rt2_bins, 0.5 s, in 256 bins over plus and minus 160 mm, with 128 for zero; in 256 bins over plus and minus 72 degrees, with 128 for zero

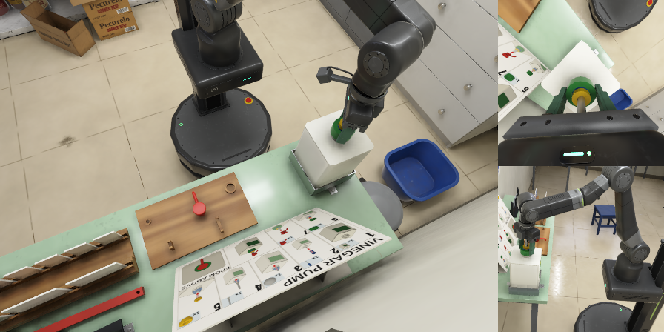R 596 108 986, 0 1 -100, -78 63 0, 53. Camera 829 -269 1546, -38 21 -90, 42 91 4

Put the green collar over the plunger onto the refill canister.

0 128 128 128 128 128 97 108
